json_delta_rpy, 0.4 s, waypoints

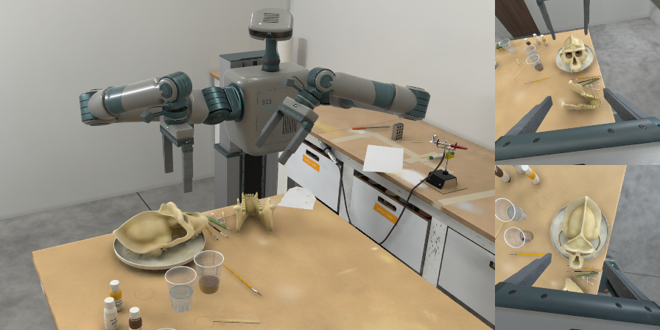R 449 -520 214, 0 0 -100, -100 0 0, 128. L 446 -224 238, 0 -64 -77, -100 0 0, 128. Camera 1830 -1050 912, -80 43 -41, 47 88 2

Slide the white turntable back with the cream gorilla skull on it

{"right": {"position": {"x": 0.2, "y": 80.9, "z": -71.4}, "rotation": {"roll": -0.1, "pitch": 0.2, "yaw": 0.0}}, "left": {"position": {"x": -0.3, "y": 17.7, "z": 2.4}, "rotation": {"roll": 0.3, "pitch": 0.2, "yaw": -0.2}}}
